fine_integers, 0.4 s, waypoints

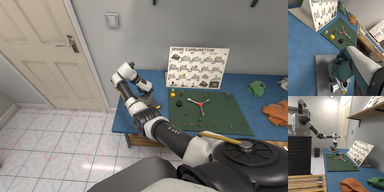R 540 -277 98, 0 1 -100, -46 -89 -1, 1, tips 17 34 105, 19 57 108, 6 43 70, -10 40 62, -21 39 57. Base. Head -26 49. Camera 70 -37 694, 58 -28 -76, -43 -90 1
53976,-27727,9828,-30449,7456,8,88,1750,3445,10540,1928,5747,10770,626,4320,7034,-956,3996,6246,-2140,3936,5653,0,0,0,-4484,8511

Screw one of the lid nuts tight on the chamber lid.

54009,-28044,9784,-30743,-6398,-30,0,1748,3776,10646,1877,5404,10774,627,4325,7455,-957,4001,6658,-2062,3865,5962,5,-5,-4,-4463,8507
